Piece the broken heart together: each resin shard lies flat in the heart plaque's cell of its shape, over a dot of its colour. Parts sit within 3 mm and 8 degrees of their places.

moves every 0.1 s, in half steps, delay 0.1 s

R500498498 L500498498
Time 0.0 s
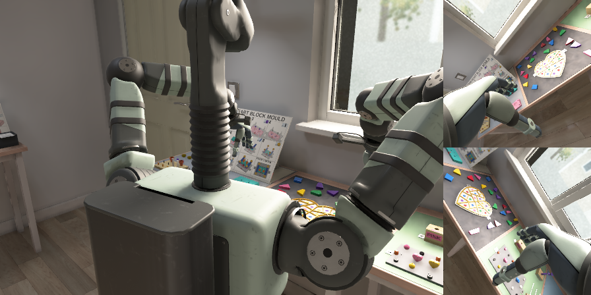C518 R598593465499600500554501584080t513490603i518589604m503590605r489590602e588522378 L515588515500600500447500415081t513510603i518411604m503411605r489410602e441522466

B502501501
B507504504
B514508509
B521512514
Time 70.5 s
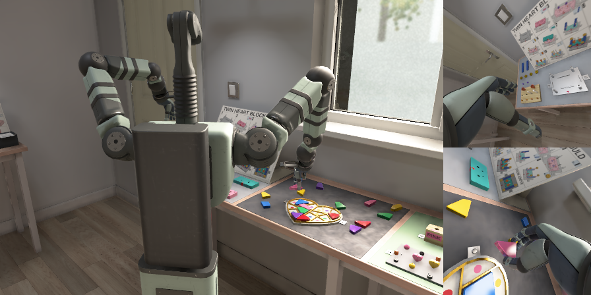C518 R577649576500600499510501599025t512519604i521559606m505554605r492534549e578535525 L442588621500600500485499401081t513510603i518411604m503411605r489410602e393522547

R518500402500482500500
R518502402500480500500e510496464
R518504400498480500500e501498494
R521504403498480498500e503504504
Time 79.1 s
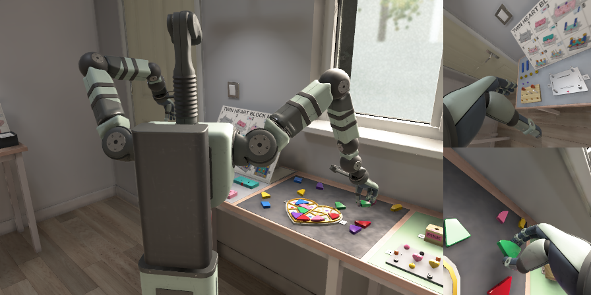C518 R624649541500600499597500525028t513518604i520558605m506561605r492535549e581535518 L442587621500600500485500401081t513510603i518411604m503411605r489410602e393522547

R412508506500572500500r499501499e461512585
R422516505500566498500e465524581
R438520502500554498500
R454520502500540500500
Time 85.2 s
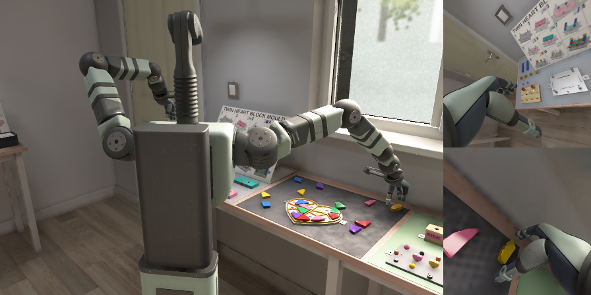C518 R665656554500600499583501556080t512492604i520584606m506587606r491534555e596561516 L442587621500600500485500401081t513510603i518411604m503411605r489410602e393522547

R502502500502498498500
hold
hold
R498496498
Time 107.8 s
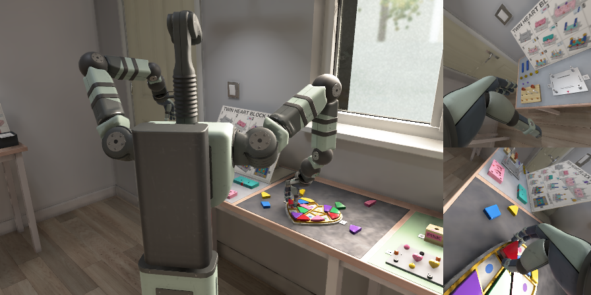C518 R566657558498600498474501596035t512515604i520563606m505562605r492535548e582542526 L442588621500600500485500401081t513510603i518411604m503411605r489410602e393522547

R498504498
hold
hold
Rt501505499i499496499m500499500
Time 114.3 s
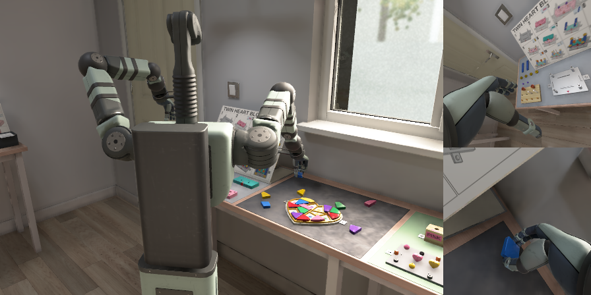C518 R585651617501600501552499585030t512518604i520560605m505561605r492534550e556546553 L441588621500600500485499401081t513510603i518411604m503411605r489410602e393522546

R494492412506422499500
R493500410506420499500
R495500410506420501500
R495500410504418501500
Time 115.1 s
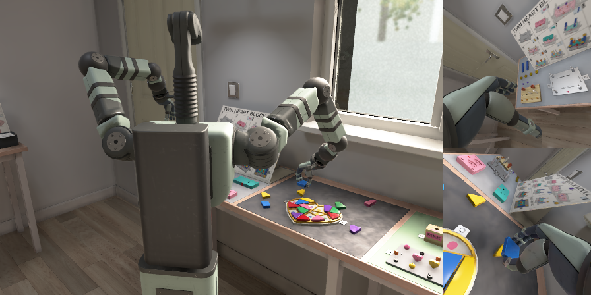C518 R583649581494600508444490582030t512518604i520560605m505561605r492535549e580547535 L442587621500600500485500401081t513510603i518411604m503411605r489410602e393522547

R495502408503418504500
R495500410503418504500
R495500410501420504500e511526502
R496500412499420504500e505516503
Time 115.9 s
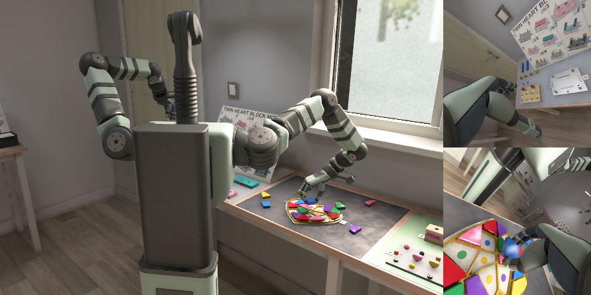C518 R581650546483599498402483488030t513517605i520560606m505561605r492536548e582554537 L442588621500600500485500401081t513510603i518411604m503411605r489410602e393522547

R497518468498472502500e481524532
R497510484498486500500e491516518
R499504494
hold
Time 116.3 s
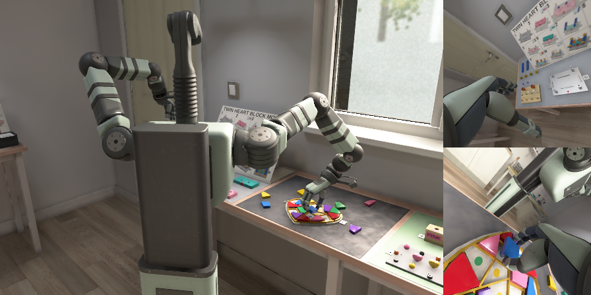C518 R580654539483598492408481465030t513517605i520560606m505561605r492536548e578558543 L442587621500600500485500401081t513510603i518411604m503411605r489410602e393522547

hold
hold
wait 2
R496498499
hold
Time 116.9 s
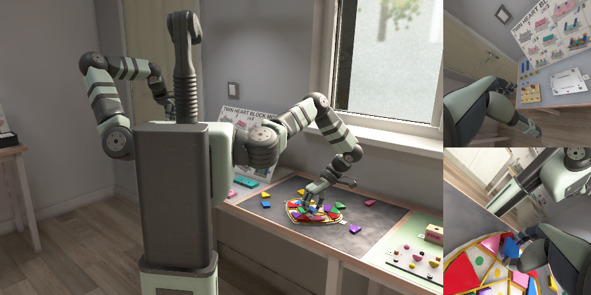C518 R580654539483598492408481465030t513517605i520560606m505561605r492536548e578558543 L442588621500600500485500401081t513510603i518411604m503411605r489410602e393522547

hold
hold
R498502500502496500500
R498506500502492500500
R498510500502494500500
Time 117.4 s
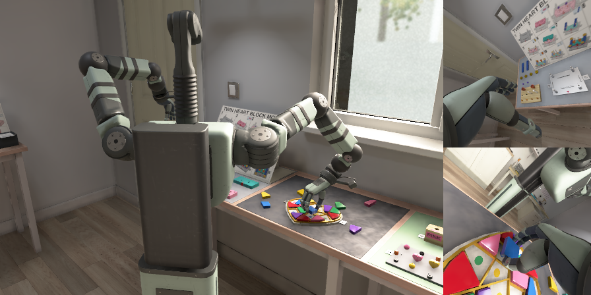C518 R580655539483598493409482463030t513517605i520560606m505561605r492536548e577559544 L442587621500600500485500401081t513510603i518411604m503411605r489410602e393522547

R498510498
R498508498
R500506498
hold
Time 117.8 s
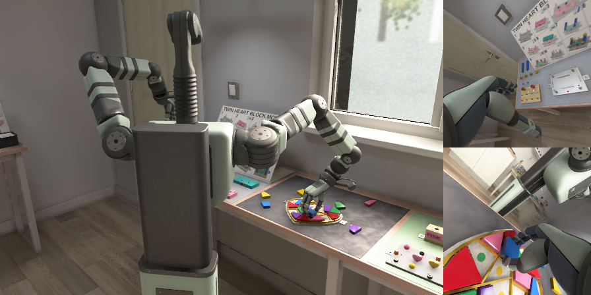C518 R580657539483598493410482462030t513517605i520560606m505561605r492536548e577561545 L442588621500600500485500401081t513510603i518411604m503411605r489410602e393522547

R498500498
hold
hold
Rt499506499i500498499m500497499
Rt500502500i500499500m500499500
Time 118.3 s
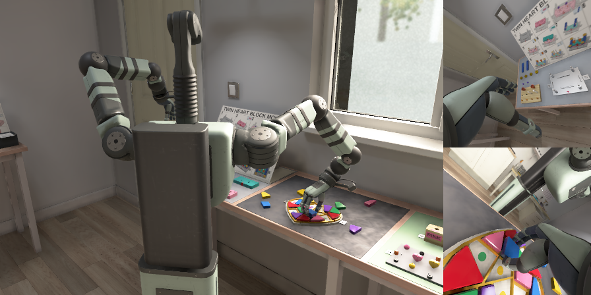C518 R580657539483598493409482462030t513517605i520560606m505561605r492536548e577561545 L442588621500600500485500401081t513510603i518411604m503411605r489410602e393522547

Rt500499500i500501500m500501500
hold
Rt500499500i500501500m500501500
Rt500499500i500502500m500501500
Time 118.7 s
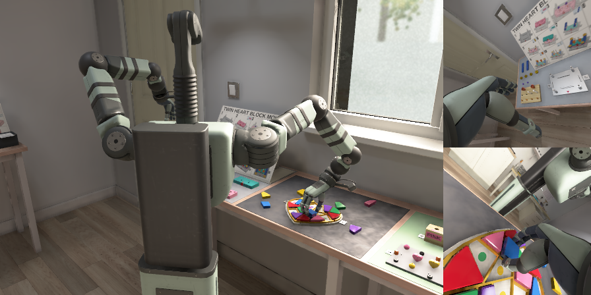C518 R580657539483598493409482462033t513516605i520562605m505562605r492536548e577561545 L442588621500600500485500401081t513510603i518411604m503411605r489410602e393522547

Rt500497500i500503500m500503500
Rt500497500i500504500m500504500
Rm500503500
Rm500501500r500499503
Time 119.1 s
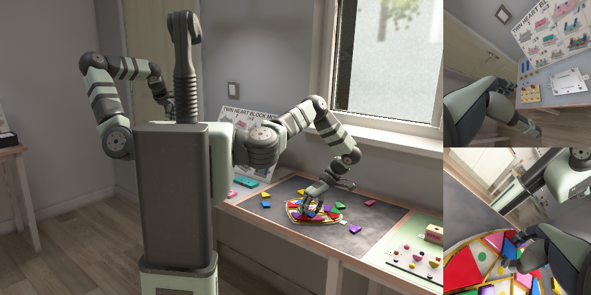C518 R580657539483598493409482462039t512513605i520565606m505566605r492536548e577561545 L442588621500600500485500401081t513510603i518411604m503411605r489410602e393522547

R500496498r500498505
R500486498r500498505
R497476496r500499504
R497480496r500500503
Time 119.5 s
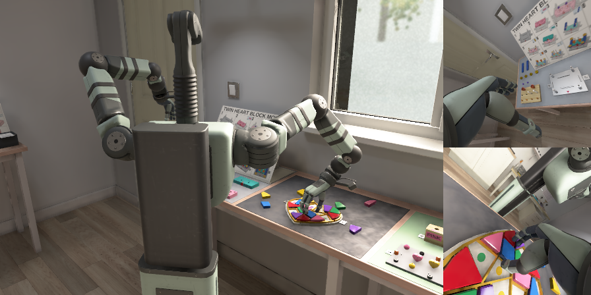C518 R580655539483598493409482462040t512513605i520566605m505566605r492534553e577559544 L442588621500600500485500401081t513510603i518411604m503411605r489410602e393522547

hold
R498498498
hold
R500496498500502500500t500499500i500501500m500501500
R509484490500510500500t500495500i500505500m500505500
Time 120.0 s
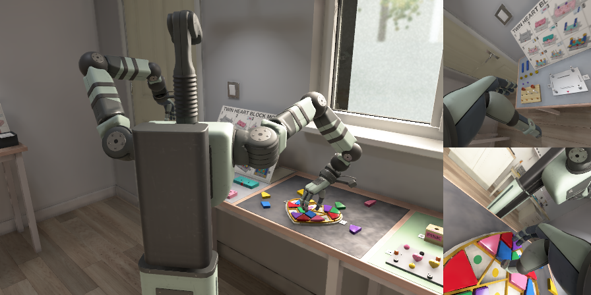C518 R580654539483598493409482462040t512513605i520566605m505566605r492534555e577558544 L442588621500600500485500401081t513510603i518411604m503411605r489410602e393522547

R521472480502520498500t500492500i500508500m500508500
R535478468503532493500t500491500i500509500m500509500
R548490460503544491500
R559498452500554490500
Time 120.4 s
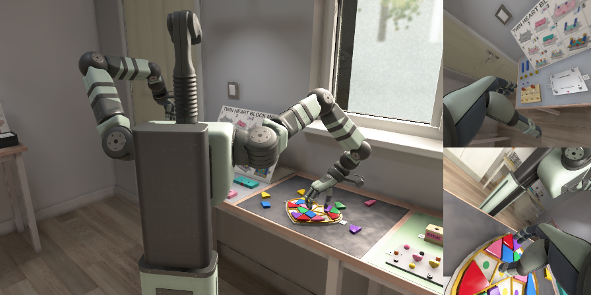C518 R588650534486599498402486483058t512504605i520575606m506575605r492534555e583554535 L442588621500600500485500401081t513510603i518411604m503411605r489410602e393522547

R567502448500560488500
R568508448498564488500
R567514448496562488500
R559520454496554490500
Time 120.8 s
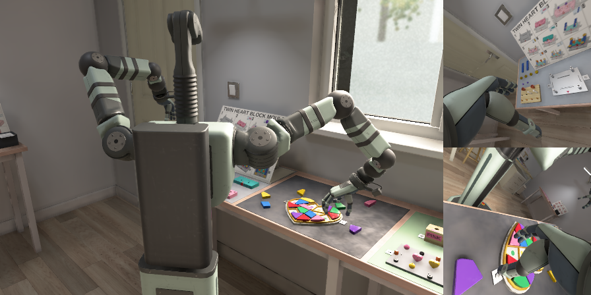C518 R601651524493600501403493523060t512503605i520576606m506576605r492534555e591553521 L442587621500600500485500401081t513510603i518411604m503411605r489410602e393522547

R548522462496546490500
R536520472497534492500
R523518480497522494500
R511510490500512498500
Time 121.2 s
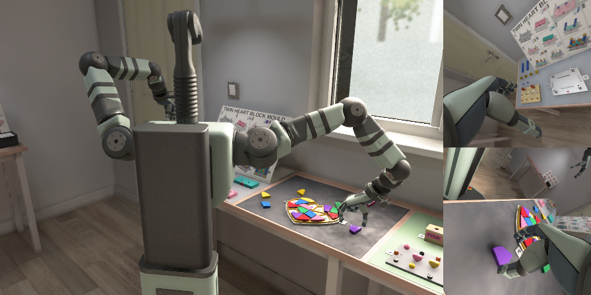C518 R612656516500600499415500553060t512503605i520576606m506576605r492534555e597557508 L442588621500600500485500401081t513510603i518411604m503411605r489410602e393522547

hold
hold
hold
R498508498500500498500t500503500i500497500m500497500
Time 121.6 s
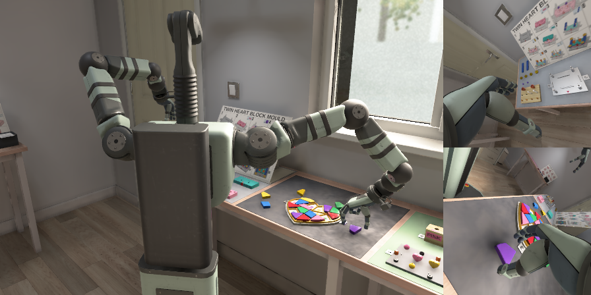C518 R612657516500600499416500555060t512503605i520576606m506576605r492534555e597558507 L442588621500600500485500401081t513510603i518411604m503411605r489410602e393522547

R500518498t500506500i500494500m500493500
R500522498t500509500i500491500m500490500
R498516500500500500500t500511500i500489500m500489500
R498508498t500510500i500489500m500488500
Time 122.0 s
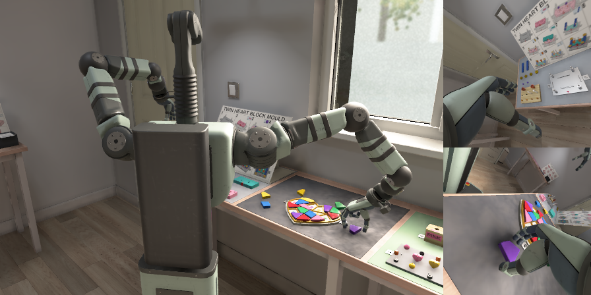C518 R612661516500600499416501555043t512511605i520567606m505567606r492534555e598561507 L442588621500600500485500401081t513510603i518411604m503411605r489410602e393522547

Rt500510500i500488500m500488500
Rt500510500m500494500
Rt500501500i500494500m500499500
Rt500502499i499498499m500497499
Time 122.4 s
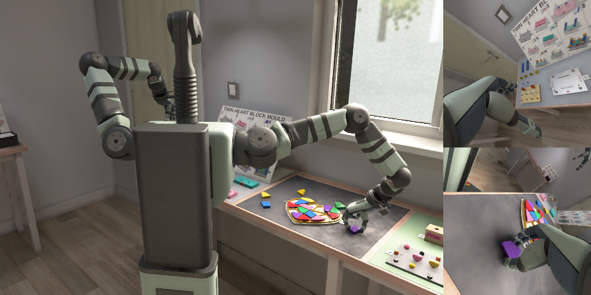C518 R612661516500600499416501555028t512517605i521557606m506560606r492534555e598561506 L442588621500600500485500401081t513510603i518411604m503411605r489410602e393522547

R498496500t501506498i499497499m500494498r500500499
R498482498t501509498r500500497
R496464499500502500500i500497499
R494456503500512500500
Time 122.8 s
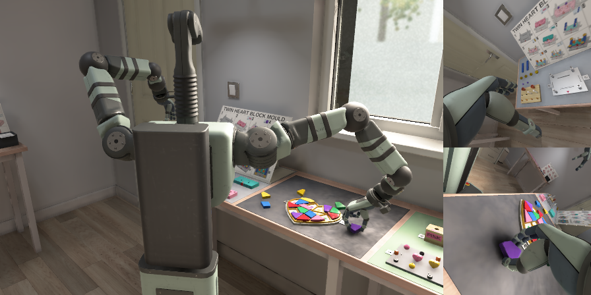C518 R613659516500600499417501555028t513517604i520557605m506558606r492534553e598560507 L442588621500600500485500401081t513510603i518411604m503411605r489410602e393522547

R491458510500526498500r500500498
R486464516500544498500r500500498
R482470523498560498500
R479480530496574499500r500500498e475450506
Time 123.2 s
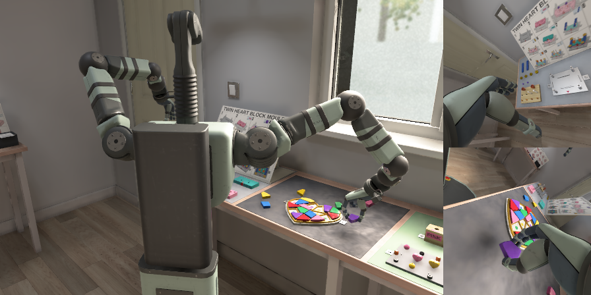C518 R610650520501600498437503578027t513517604i520556605m506558606r492534551e593549509 L442588621500600500485500401081t513510603i518411604m503411605r489410602e393522547

R477492532496582499500
R477498532496584499500
R477498532496584501500r500501499
R477498534496584501500
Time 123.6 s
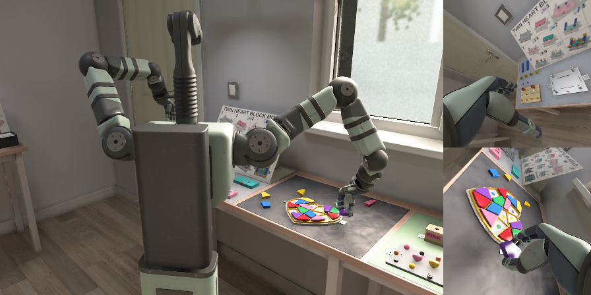C518 R605650527499600494494506600027t513517604i520556605m506558606r492534549e588540511 L442587621500600500485500401081t513510603i518411604m503411605r489410602e393522547

R477498534496584501500
R477498534496584501500
R479498532496584503500
R479498532496580503500e443478570
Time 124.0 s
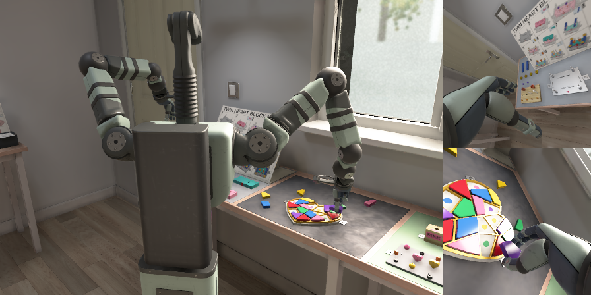C518 R601650534494600492553509584027t513517604i520556605m506558606r492535549e579534520 L442587621500600500485500401081t513510603i518411604m503411605r489410602e393522547

R481498530496576503500e441478560
R480498528496574503500e445480546
R484496525498572502500e434490557
R484496523498574502500e418502578
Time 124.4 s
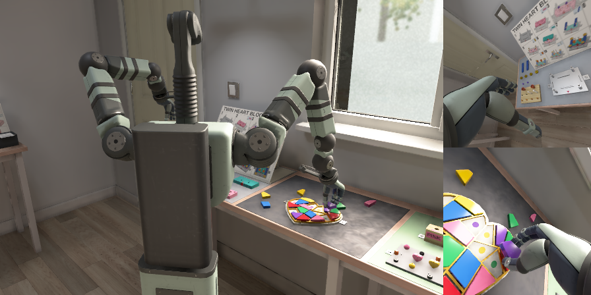C518 R597650540490599494585512551027t513517604i520556605m506558606r492535549e571530529 L442588621500600500485500401081t513510603i518411604m503411605r489410602e393522547

R482498525497578505500e410510582
R481498530499582504500
R481498530501584504500
R480498528501586504500
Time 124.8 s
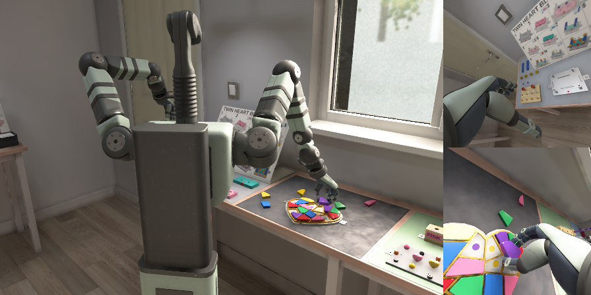C518 R592650547485599502598515489027t513517604i520556605m506558606r492535549e550532546 L441588621500600499485499401081t513510603i518411604m503411605r489410602e393522547

R478498528501586506500
R479500530503584504500
R482510527503574504500
R485518521501560504500
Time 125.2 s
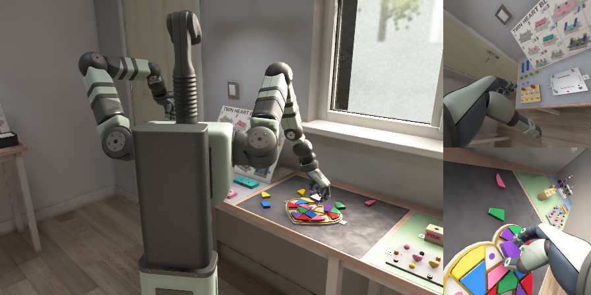C518 R588650554487598512575518436027t513517604i520556605m506558606r492535549e548534548 L441588621500600500485500401081t513510603i518411604m503411605r489410602e393522547

R488522514500544502500
R493518507502528502500
R494508503502512502500
hold
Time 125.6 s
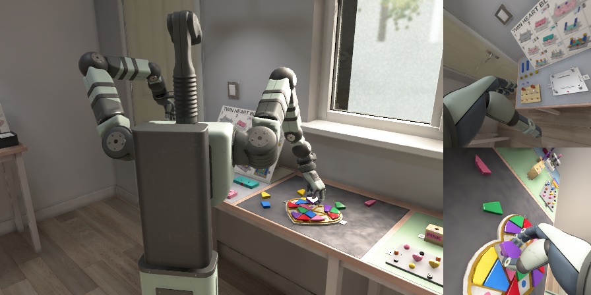C518 R586654557488598515557519420027t513517604i520556605m506558606r492535549e552538550 L442588621500600500485500401081t513510603i518411604m503411605r489410602e393522547

R500498498500500500500
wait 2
R500500498
hold
R500500498
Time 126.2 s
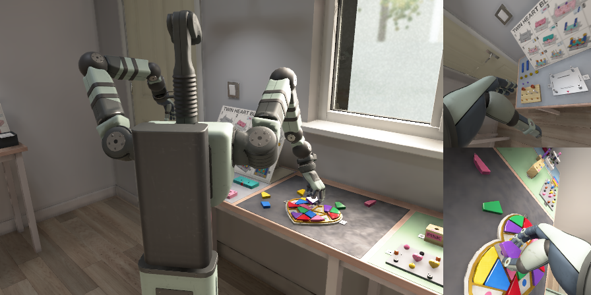C518 R586654557488598515557519420027t513517604i520556605m506558606r492535549e552538550 L442588621500600500485500401081t513510603i518411604m503411605r489410602e393522547

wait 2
R501504496500494500500
R501508496500490500500
R501510496
R500510498
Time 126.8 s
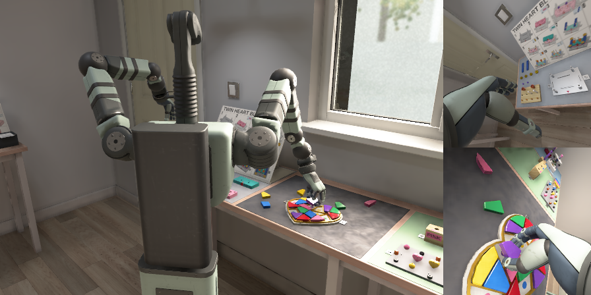C518 R586656556487598514561519423027t513517604i520556605m506558606r492535549e552539551 L442588621500600500485500401081t513510603i518411604m503411605r489410602e393522547

R500508500
R500506498
hold
hold
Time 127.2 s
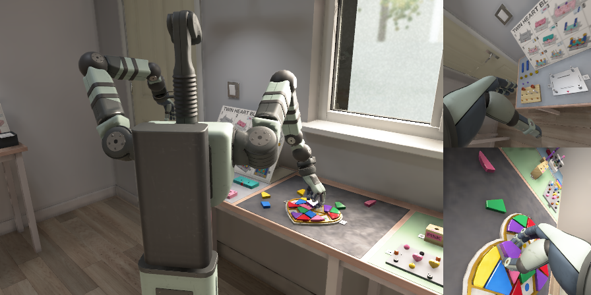C518 R586657556488598514561519423027t513517604i520556605m506558606r492535549e552540551 L442588621500600500485500401081t513510603i518411604m503411605r489410602e393522547

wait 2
Rt500506499i500498500r500501499
Rt500502500i500499500m500499500r500501500
Rt500499500i500501500m500501500r500499500
Rr500499501
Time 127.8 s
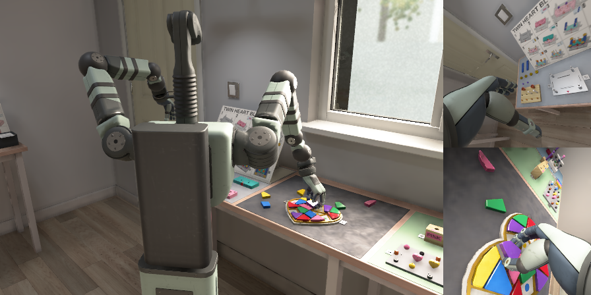C518 R586658556488598514561519423028t513517604i521557605m506558606r492536548e552540551 L442588621500600500485500401081t513510603i518411604m503411605r489410602e393522547

Rt500499500i500501500m500501500
Rt500499500i500501500m500501500
Rt500497500i500503500m500503500
Rt500497500i500504500m500504500
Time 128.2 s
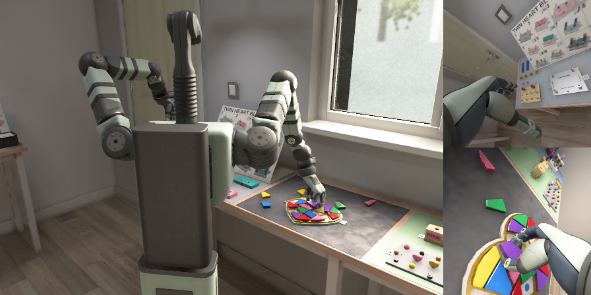C518 R586658556488598514561519423031t513515605i521558605m506560606r492535549e552540551 L442588621500600500485500401081t513510603i518411604m503411605r489410602e393522547

Ri500504500
Rt500499500i500504500m500503500r500499503
R500498498t500501500r500499505
R500486498
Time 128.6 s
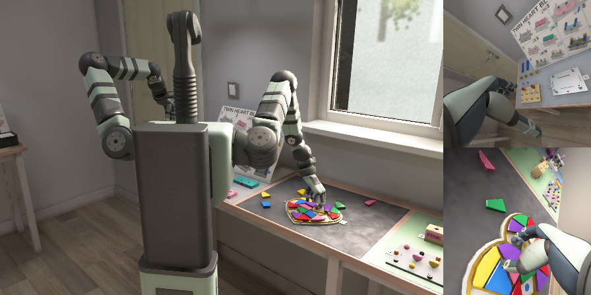C518 R586658556488598514561519423038t512512605i521562605m506564606r492534550e552540551 L442588621500600500485500401081t513510603i518411604m503411605r489410602e393522547

R500474498i499501500m499500499r500500503
R500480498t500501500r500500502
hold
R500498498
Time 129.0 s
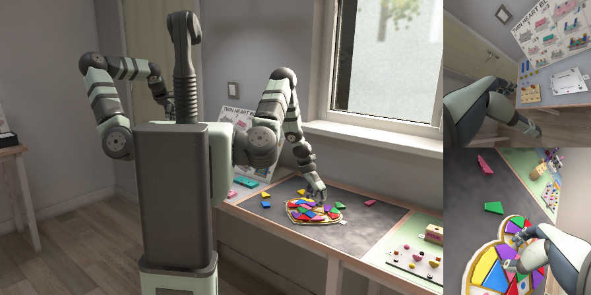C518 R586654556488598515561519423038t513514605i520564605m505564605r492534555e552537550 L441588621500600500485500401081t513510603i518411604m503411605r489410602e393522547

hold
hold
hold
R498490498t500497500i500504500m500504500
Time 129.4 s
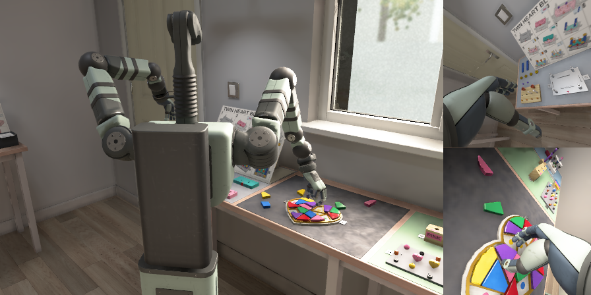C518 R586654556488598514561519423037t513514605i520564605m505564605r492534555e552537550 L442588621500600500485500401081t513510603i518411604m503411605r489410602e393522547

R500482498500498500500t500493500i500507500m500507500
R502486498498486498500t500490500i500510500m500510500
R504494497497472496500t500488500i500511500m500511500
R506498497495454493500t500488500i500512500m500511500
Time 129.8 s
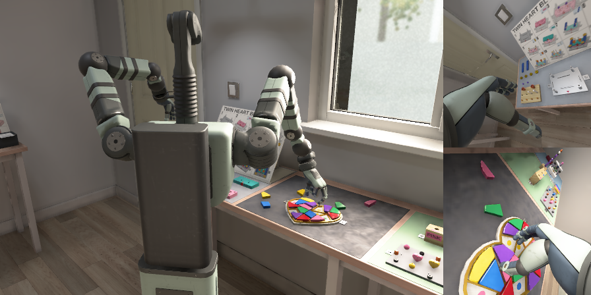C518 R587652556487598512569517429056t512505605i520574605m505574605r492534555e549536549 L442588621500600500485500401081t513510603i518411604m503411605r489410602e393522547

R509498494492436489500t500490500i500510500m500510500
R511500494494424487500
R511500494495418485500
R509504492497422484500
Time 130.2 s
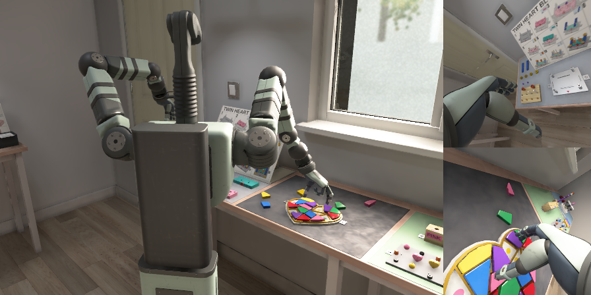C518 R589652555493600502596508474076t512495605i520584605m505584605r492534555e541537552 L441588621500600500485500401081t513510603i518411604m503411605r489410602e393522547

R509506492498434486500
R507504495498452490500
R506504497501468494500
R502508498502484498500
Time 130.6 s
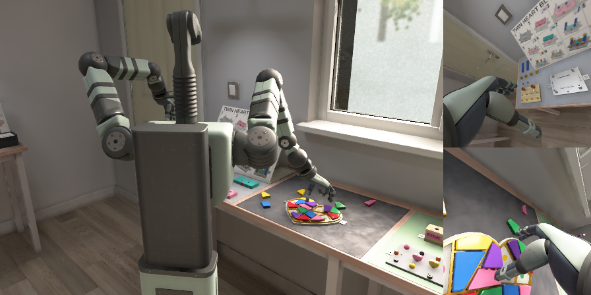C518 R591653554500600499600500510076t512495605i520584605m505584605r492534555e541539554 L441588621500600500485500401081t513510603i518411604m503411605r489410602e393522547

R500514498
R500516498
R502512500
R504506501
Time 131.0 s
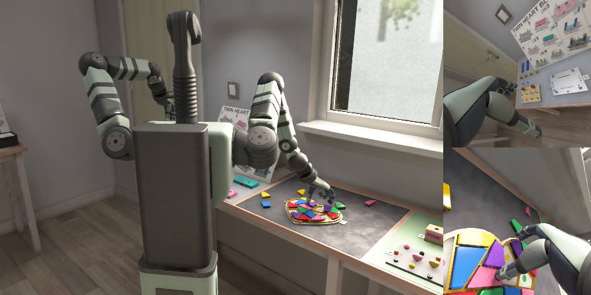C518 R591656554500600499599500514076t512495605i520584605m505584605r492534555e542542556 L441588621500600500485500401081t513510603i518411604m503411605r489410602e393522547

R505502503
R507500503
R507498503
R504498501
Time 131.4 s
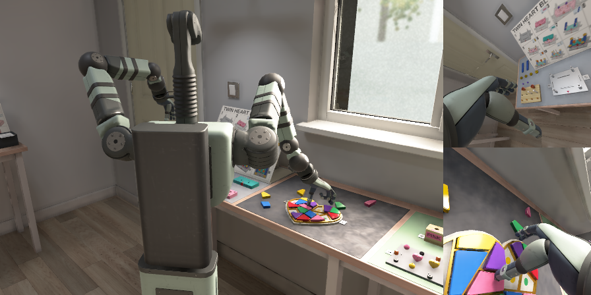C518 R592656555500600499599500514076t512495605i520584605m505584605r492534555e543543556 L441588621500600500485500401081t513510603i518411604m503411605r489410602e393522547

R502498502
R502498502
R504500501
hold
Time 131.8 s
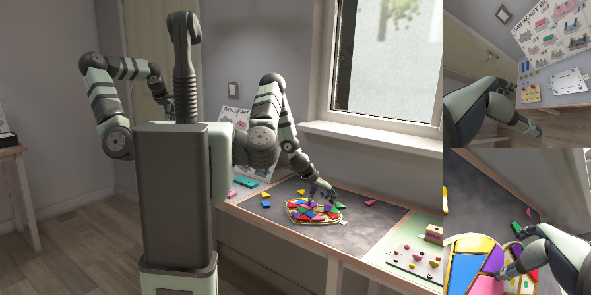C518 R593656556500600499599500514076t512495605i520584605m505584605r492534555e544543556 L441588621500600500485500401081t513510603i518411604m503411605r489410602e393522547

R500498498
R497484496
R495474495
R495480495
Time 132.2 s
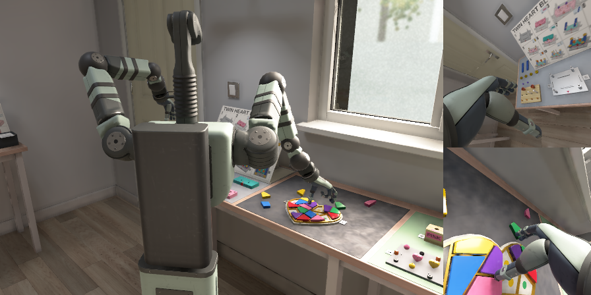C518 R593654556500600499599500514076t512495605i520584605m505584605r492534555e543540554 L442588621500600500485500401081t513510603i518411604m503411605r489410602e393522547

hold
hold
hold
hold
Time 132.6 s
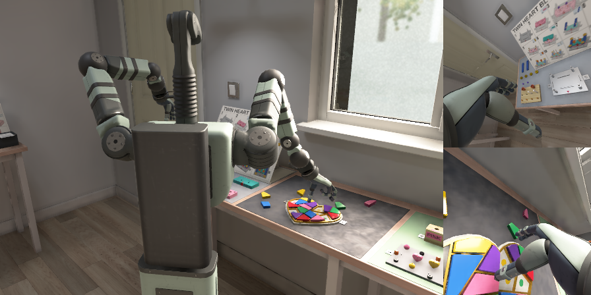C518 R592653555500600499599500514076t512495605i520584605m505584605r492534555e543539554 L441588621500600500485500401081t513510603i518411604m503411605r489410602e393522547

R487488506500508500500t500501500i500499500m500499500
R472480517500518500500t500503500i500498500m500498500
R452484530500532500500t500501500i500499500m500499500
R436492541500544500500t500502500i500499500m500498500
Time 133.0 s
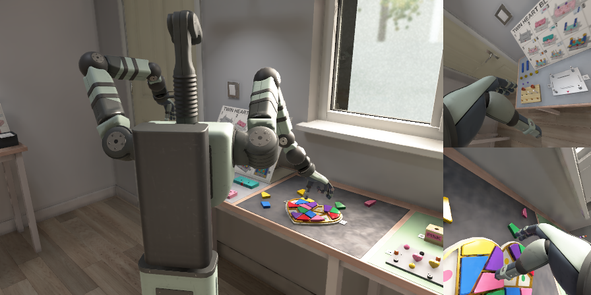C518 R587650559500600499600500501072t513497605i520582605m505583605r492534555e535537554 L442587621500600500485500401081t513510603i518411604m503411605r489410602e393522547

R423496549500554500500t500499500m501500500
R416498554500560500500m501500500
R414500555500562500500i500501500m500501500
R414500555500562500500
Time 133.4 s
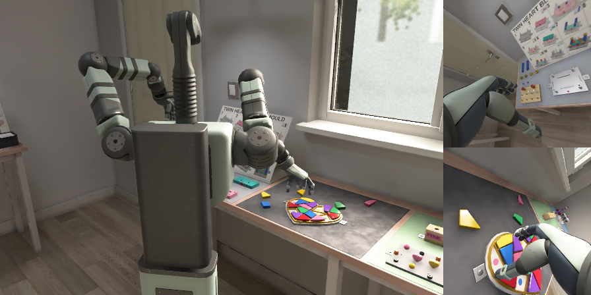C518 R569650571500600500592500460073t512496605i520582605m506582605r492534555e524539556 L441588621500600500485500401081t513510603i518411604m503411605r489410602e393522547

R414508555500562500500
R415518552500560500500
R425524547500554502500
R436522541500546502500
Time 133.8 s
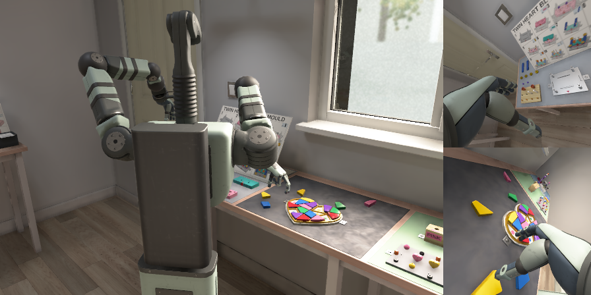C518 R551653582500600500566499425074t512496605i520583605m505583605r492534555e522548560 L441588621500600500485500401081t513510603i518411604m503411605r489410602e393522547

R454520530500534500500
R470518517500522500500
R485512507500510502500
hold
